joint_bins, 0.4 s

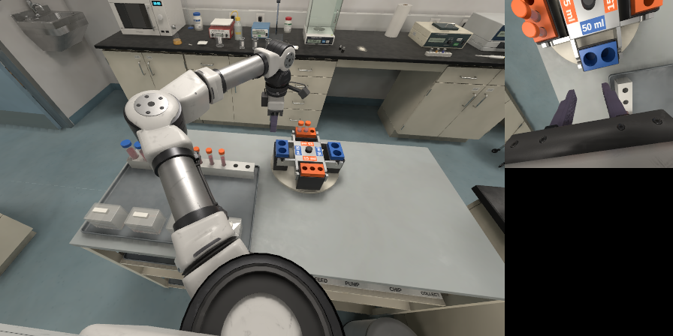R joints -43 104 90 85 76 90 46, 814 -7 182, 2 -1 -100, -100 -3 -2, 44. Torso joints 672. Base. Head 6 50. Camera 247 8 609, 64 7 -77, 11 -99 0

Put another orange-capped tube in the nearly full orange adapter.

81 125 124 161 129 124 144 103 128 128 128 128 128 128
